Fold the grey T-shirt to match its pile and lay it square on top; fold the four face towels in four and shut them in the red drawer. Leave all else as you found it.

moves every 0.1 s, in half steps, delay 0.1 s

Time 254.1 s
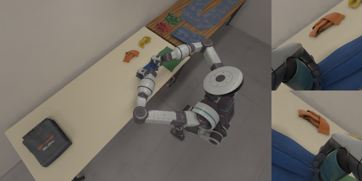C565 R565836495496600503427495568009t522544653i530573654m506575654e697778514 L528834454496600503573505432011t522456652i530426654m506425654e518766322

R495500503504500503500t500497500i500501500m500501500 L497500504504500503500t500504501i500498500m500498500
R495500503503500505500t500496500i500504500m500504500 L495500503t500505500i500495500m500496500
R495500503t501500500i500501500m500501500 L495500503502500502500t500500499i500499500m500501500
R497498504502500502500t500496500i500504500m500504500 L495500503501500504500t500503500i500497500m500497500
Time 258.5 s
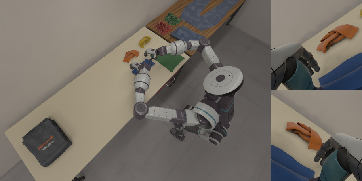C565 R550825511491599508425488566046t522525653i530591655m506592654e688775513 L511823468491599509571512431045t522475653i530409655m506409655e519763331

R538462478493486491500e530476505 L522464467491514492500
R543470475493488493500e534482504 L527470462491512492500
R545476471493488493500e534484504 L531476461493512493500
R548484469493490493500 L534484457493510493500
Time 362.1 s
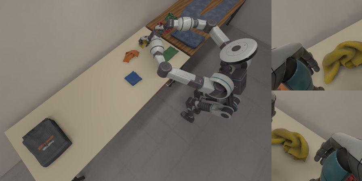C565 R579819594498600502427497568050t521522653i530593654m506594654e716765574 L538823561496600503584505446043t522474653i530410655m506410654e575764428

L493546529502486502500t500501500i500501500m500501500e519520544
L496550524t500501500e513522529
L496532513t500496499i500503499m500503499e508514515
Lt500499500i500501500m500501500
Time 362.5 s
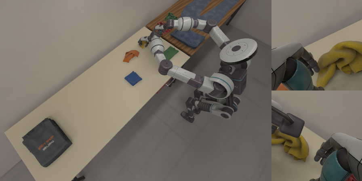C565 R579819594498600502427497568050t521522653i530593654m506594654e716765574 L536832567495600503588506453041t521473653i530412654m506411654e579768438

Lt500499500
L502500498t500496500i500503500m500501500
Lt500500501i500499500m500501500
Lt500501500i500499500
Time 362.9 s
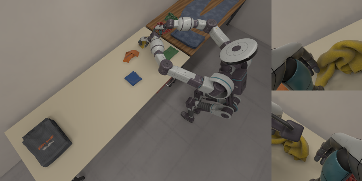C565 R579819594498600502427497568050t521522653i530593654m506594654e716765574 L536832567495600503588506454035t522469653i530415654m506413654e579769438

hold
L502498498t500501500
hold
hold
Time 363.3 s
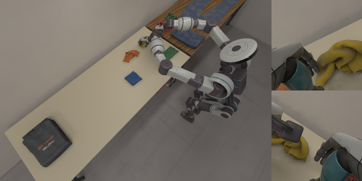C565 R579819594498600502427497568050t521522653i530593654m506594654e716765574 L537832567495600503588506453038t521471653i530413654m506413654e579769438

hold
L500516502
L500528500
L500532500
L500520500
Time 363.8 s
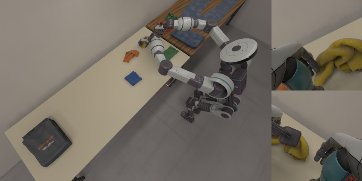C565 R579819594498600502427497568050t521522653i530593654m506594654e716765574 L537835567495600503588506454038t521471653i530413654m506413654e580770438

L500516500
L500514500
L500512500
hold
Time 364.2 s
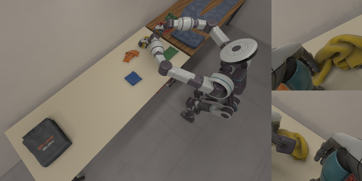C565 R579819594498600502427497568050t521522653i530593654m506594654e716765574 L537838567495600503588506454038t521471653i530413654m506413654e580772438

hold
hold
L498510502t500499500i500501500m500501500
L496510501t500498500
L495508503t500494499i500503500m500501500
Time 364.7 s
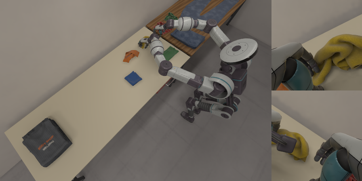C565 R579819594498600502427497568050t521522653i530593654m506594654e716765574 L537838567495600503588506453038t521471653i530413654m506414654e580772439

L495508503t501491498i500504499m500502499
L493508503t501489498i500506499m500503499
Lt501494499i500503499
L496506501t500495499i500503499m500502500
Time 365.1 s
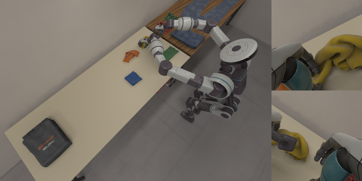C565 R579819594498600502427497568050t521522653i530593654m506594654e716765574 L536838567495600503588506453025t522463651i530418654m506417653e580773439

L495506503t500495499i500503499m500502500
Li500503500m500502500
L495504503
L495504503t500497500i500502500m500502500
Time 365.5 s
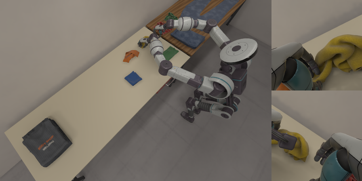C565 R579819594498600502427497568050t521522653i530593654m506594654e716765574 L535838568495600503588506454017t522458651i530421653m506419653e580773440

L493504503i500502500
L493504503i500502500m500502500
Lt500498500i500502500
L498504502t500498500m500501501
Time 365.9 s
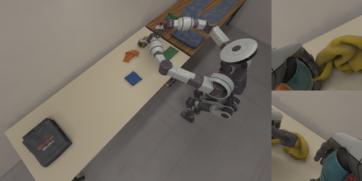C565 R579819594498600502427497568050t521522653i530593654m506594654e716765574 L534838568495600503588506454011t522456651i530425652m506422653e581773440

Lt500497500m500501501
Li500501500m500502500
Lt500497499i500502500
Lm500502500
Lt500497499i500502500
Li500502500
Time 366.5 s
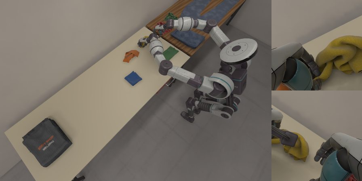C565 R579819594498600502427497568050t521522653i530593654m506594654e716765574 L533838568494600503588507454006t522452650i530427653m506425653e581773441

Lm500501500
L500504500t501498500i500503500
L500500500m500501500
L500492500t501498500m500501500e500488502
L500484500t501497500i500503499m500502500
L500478500
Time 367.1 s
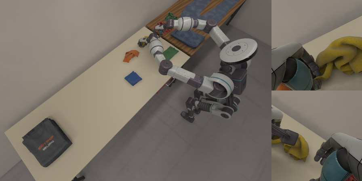C565 R579819594498600502427497568050t521522653i530593654m506594654e716765574 L533837568494600503588506454004t522451651i530428653m506426653e581772441

L500476500t500497499i500503499m500502500
L500476500t500496499i500504499m500502500
L500476500
L500478500
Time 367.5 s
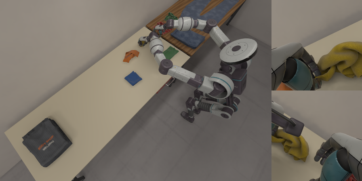C565 R579819594498600502427497568050t521522653i530593654m506594654e716765574 L534833568495600503588506453002t522451651i530428653m506428653e581770440

L500478500i500505499m500501500
L500480500t500496499
L500484500t500495499m500502500
L500492500
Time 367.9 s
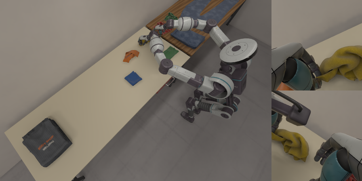C565 R579819594498600502427497568050t521522653i530593654m506594654e716765574 L533828568495600503588506454002t522451651i530429654m506429653e580768440

L500498500i499505498
Lt500494498i499506498m500502499
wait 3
L500498500
hold
hold
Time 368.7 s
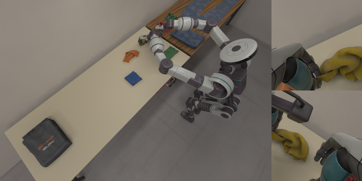C565 R579819594498600502427497568050t521522653i530593654m506594654e716765574 L533827568495600503588506454001t522450651i529428654m506430653e580768440

hold
L496466499498504500500e500478498
L494434499498508498500e500462500
L492410499498508498500
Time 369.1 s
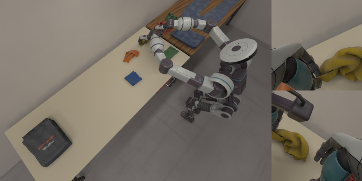C565 R579819594498600502427497568050t521522653i530593654m506594654e716765574 L533826568495600502588506453001t522450651i529428654m506430653e580766440

L494414497498508498500
L492414499498508498500
L490416496498508498500e503462496
L493416495500504498500e503460496
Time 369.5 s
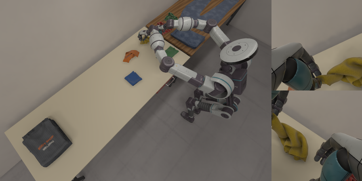C565 R579819594498600502427497568050t521522653i530593654m506594654e716765574 L532808568496600502585504447001t522450651i529428654m506430653e581759440

L497416491e504456499
L498412489
L498412486
L499422482
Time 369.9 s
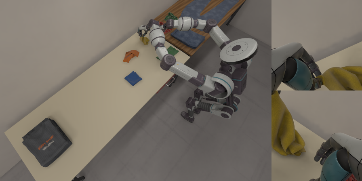C565 R578818594497600502427496568050t521522653i530593654m506594654e716764574 L531790567497600502584504446001t522450651i529428654m506430653e582749439

L498424486
L499450492
hold
hold
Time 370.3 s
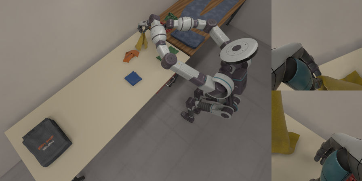C565 R579819594498600502427497568050t521522653i530593654m506594654e716765574 L531776563497600502584504446001t522450651i529428654m506430653e582744437

hold
hold
hold
hold
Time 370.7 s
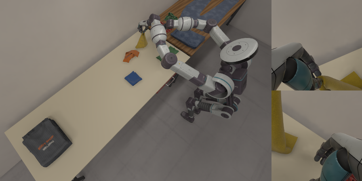C565 R579819594498600502427497568050t521522653i530593654m506594654e716765574 L531776563497600502584503446001t522450651i529428654m506430653e582744438

hold
hold
hold
hold
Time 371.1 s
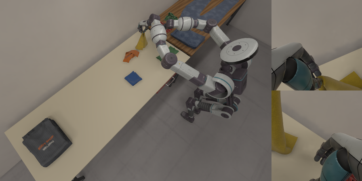C565 R579819594498600502427497568050t521522653i530593654m506594654e716765574 L531776563497600502584504446001t522450651i529428654m506430653e582744438

hold
hold
hold
hold
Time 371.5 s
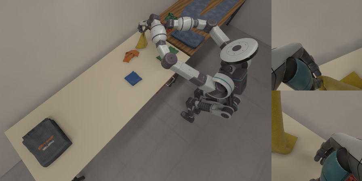C565 R579819594498600502427497568050t521522653i530593654m506594654e716765574 L531776563497600502584504446001t522450651i529428654m506430653e582744438

hold
hold
hold
hold
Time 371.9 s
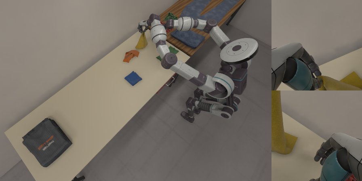C565 R579819594498600502427497568050t521522653i530593654m506594654e716765574 L531776563497600502584504446001t522450651i529428654m506430653e582744438

hold
hold
hold
hold
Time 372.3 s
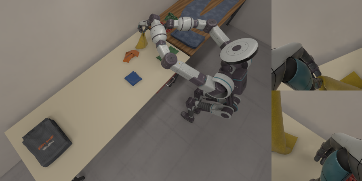C565 R579819594498600502427497568050t521522653i530593654m506594654e716765574 L531776563497600502584504446001t522450651i529428654m506430653e582744438

hold
hold
hold
hold
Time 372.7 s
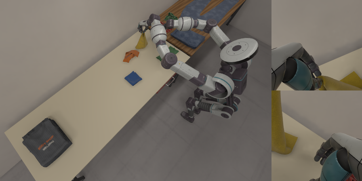C565 R579819594498600502427497568050t521522653i530593654m506594654e716765574 L531776563497600502584504446001t522450651i529428654m506430653e582744438

hold
hold
hold
hold
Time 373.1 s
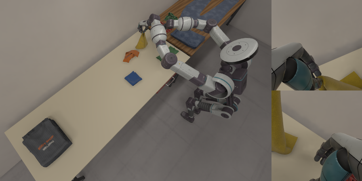C565 R579819594498600502427497568050t521522653i530593654m506594654e716765574 L531776563497600502584504446001t522450651i529428654m506430653e582744438

hold
hold
hold
hold
hold
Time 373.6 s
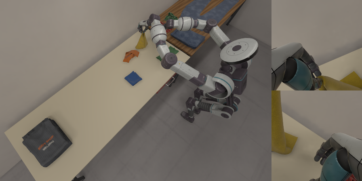C565 R579819594498600502427497568050t521522653i530593654m506594654e716765574 L531776563497600502584504446001t522450651i529428654m506430653e582744438

hold
hold
hold
R490498500500488500500t500501500m500499500 L504506476500496500500
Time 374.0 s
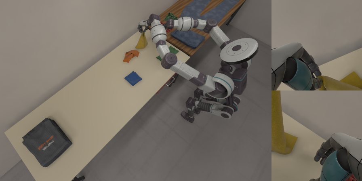C565 R579819594498600502427497568050t521522653i530593654m506594654e716765574 L531776563497600502584504446001t522450651i529428654m506430653e582744438

R478498500500476500500t500503500i500499500 L510514453500492500500
R472498497500470500500t501507500i500497500m500498500 L510518439500490500500
R470496495500470502500t500501500i500498500 L510520439500490498500
R470498495500470502500t500502500 L510522441498488498500
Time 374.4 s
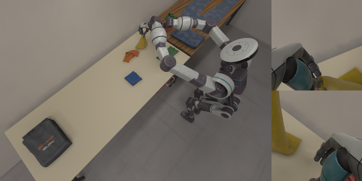C565 R575819594498600502418497557046t521526653i530592654m506592654e714766573 L532778556496600502586504450001t522450651i529428654m506430653e578745429

R471500493500470502500t500498500 L514522443498488498500e483498446
R471502489500472500500e475504490 L513522445498490500500e483500446
R474500487500474500500 L512524441498490500500e483508446
R468494485500478502500 L512520443500488498500e486504451
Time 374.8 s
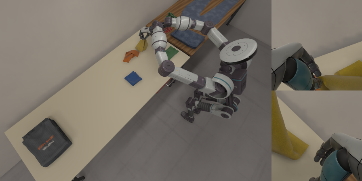C565 R569819592497600501408497539045t522526653i530591654m506591654e709769572 L535783544496600502590504457001t522450651i529429654m506430653e574746417

R471506481500480502500 L512526441498488498500
R471510481500482500500 L511530445498490500500
R466504482500482500500 L511526449498490500500
R467506480500484500500 L511528447500488498500
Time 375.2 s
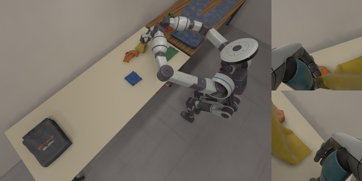C565 R563819588497600501403497525045t522525653i530591654m506591654e704769568 L537787533496600502593504464001t521450651i529429654m506430653e571748407

R465508478500482502500 L511528445500488498500
R465506480500482502500 L511530445498490500500e493508456
R463508478500482500500 L513530447498490500500e493504458
R463512478500482500500 L513532449498490498500
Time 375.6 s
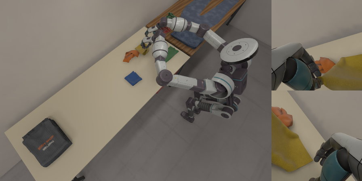C565 R556820584496600500401496512045t522525653i530591654m506591654e696772564 L539793521496600502596504471001t521450651i529429654m506430653e569750397

R465512478500484500500 L510530453498490498500
R476506486 L505520470
L504508488
R502500502502500502500 L502500498500498500500
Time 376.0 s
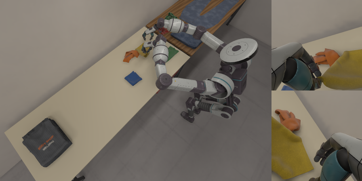C565 R549822580497600500400497502045t522525653i530591654m506591654e687774558 L541799512497600501597503477001t521450651i529429654m506430653e568753390

R502500502
Re502494500
L498500500
hold
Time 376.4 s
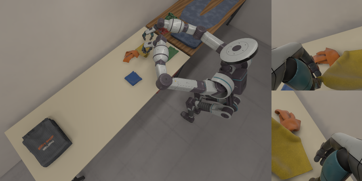C565 R549822580496600500400496502045t522525653i530591654m506591654e688774559 L542799512497600501598504478001t521450651i529429654m506430653e568752390

hold
hold
R502498502
R504496501
